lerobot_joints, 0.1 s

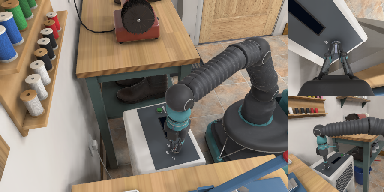R joints -33 30 61 0 89 -21, 590 337 713, 0 0 -100, -80 60 0, 10. Torso joints 115. Camera 729 823 1443, -6 -71 -70, -99 14 -5
{"j1.pos": -32.5, "j2.pos": 30.0, "j3.pos": 61.4, "j4.pos": 0.0, "j5.pos": 88.5, "j6.pos": -20.6, "grip.pos": 10, "t1.pos": 114.6}

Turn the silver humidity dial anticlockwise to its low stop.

{"j1.pos": -32.5, "j2.pos": 30.0, "j3.pos": 61.4, "j4.pos": 0.0, "j5.pos": 88.5, "j6.pos": -27.4, "grip.pos": 0, "t1.pos": 114.6}
